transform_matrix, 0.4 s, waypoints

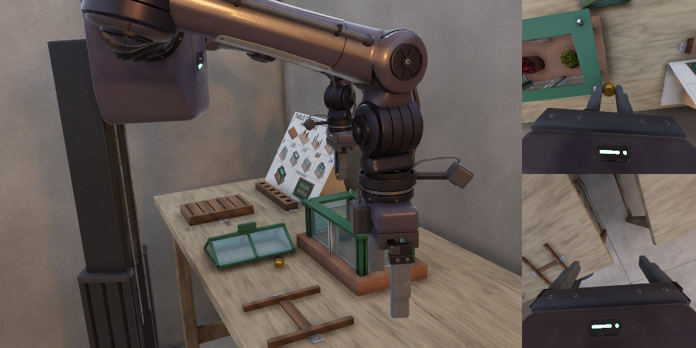R 427 -439 1073, 0 0 -100, 4 -100 0, 110. L 446 275 1023, -1 0 -100, -19 98 0, 24. Base. Camera 308 -1023 1391, -6 96 -27, 100 4 -7
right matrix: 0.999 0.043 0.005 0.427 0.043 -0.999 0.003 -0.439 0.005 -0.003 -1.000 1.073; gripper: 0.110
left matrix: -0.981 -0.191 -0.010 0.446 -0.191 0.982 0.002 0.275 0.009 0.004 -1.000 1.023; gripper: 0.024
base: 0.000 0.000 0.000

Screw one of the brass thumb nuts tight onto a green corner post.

right matrix: 0.999 0.043 0.005 0.427 0.043 -0.999 0.003 -0.440 0.005 -0.003 -1.000 1.072
left matrix: -0.960 -0.281 -0.003 0.469 -0.281 0.960 0.001 0.248 0.002 0.001 -1.000 1.011; gripper: 0.000
